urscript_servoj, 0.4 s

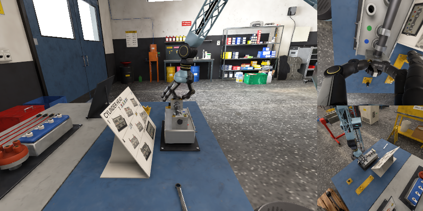R joints -16 45 -9 103 17 26 -50, 752 121 171, 12 4 -99, 69 72 11, 6, tips 0 -16 157, 30 108 170, 0 13 160, -30 108 170. Torso joints 708. Base. Camera 256 944 465, 60 -73 -33, -78 -62 -3
servoj([-0.2832, 0.7902, -0.1564, 1.7895, 0.2965, 0.4581, -0.8803])
rq_move(245)
set_thumb([0.000, -0.016, 0.157])
set_index([0.030, 0.108, 0.170])
set_middle([0.000, 0.013, 0.160])
set_ring([-0.030, 0.108, 0.170])
set_torso([0.708])
set_base([0.000, 0.000, 0.0000])

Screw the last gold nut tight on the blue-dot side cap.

servoj([-0.4315, 0.8209, -0.3576, 1.7878, 0.5812, 0.5094, -0.2010])
rq_move(255)
set_thumb([0.000, -0.015, 0.156])
set_index([0.030, 0.106, 0.171])
set_middle([0.000, 0.009, 0.158])
set_ring([-0.030, 0.106, 0.171])
set_base([0.000, 0.000, -0.0001])
